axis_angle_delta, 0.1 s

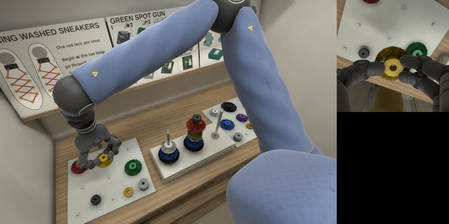R 586 146 978, 1 0 -100, 19 -98 0, 22, tips 0 -24 158, 15 21 160, -15 20 160. Base. Camera 152 131 1542, 61 -41 -68, -57 -82 -2

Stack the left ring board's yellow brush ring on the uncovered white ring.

position: -1.4 -4.4 2.7; rotation: -0.67 0.74 -0.08 0.7; gripper: 0.7; thumb: 0.0 0.5 -0.2; index: 0.0 -0.5 -0.3; middle: 0.0 -0.4 -0.1
base: 0.0 0.0 0.0
